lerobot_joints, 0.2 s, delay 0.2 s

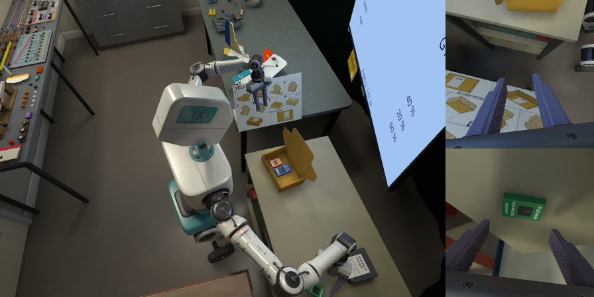R joints 91 76 -110 85 -106 105 -29, 302 -614 67, -48 -38 -79, 62 -79 0, 92. L joints 93 55 -77 90 -75 93 -43, 498 256 219, 4 -29 -96, -99 -16 1, 40. Torso joints 346. Base. Camera -8 -513 1303, 16 49 -86, 91 -41 -7
{"right_j1.pos": 91.1, "right_j2.pos": 76.1, "right_j3.pos": -109.6, "right_j4.pos": 84.9, "right_j5.pos": -106.4, "right_j6.pos": 105.0, "right_j7.pos": -29.1, "right_grip.pos": 72, "left_j1.pos": 93.5, "left_j2.pos": 55.1, "left_j3.pos": -77.5, "left_j4.pos": 90.3, "left_j5.pos": -75.3, "left_j6.pos": 93.4, "left_j7.pos": -43.1, "left_grip.pos": 31, "t1.pos": 345.6, "forward.pos": 0.0, "left.pos": 0.0, "turn_left.pos": 0.0}

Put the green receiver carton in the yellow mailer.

{"right_j1.pos": 90.2, "right_j2.pos": 76.0, "right_j3.pos": -110.0, "right_j4.pos": 84.7, "right_j5.pos": -106.6, "right_j6.pos": 103.8, "right_j7.pos": -28.9, "right_grip.pos": 70, "left_j1.pos": 93.5, "left_j2.pos": 55.0, "left_j3.pos": -77.5, "left_j4.pos": 90.3, "left_j5.pos": -75.3, "left_j6.pos": 93.4, "left_j7.pos": -43.2, "left_grip.pos": 31, "t1.pos": 345.6, "forward.pos": 0.0, "left.pos": 0.0, "turn_left.pos": 0.0}
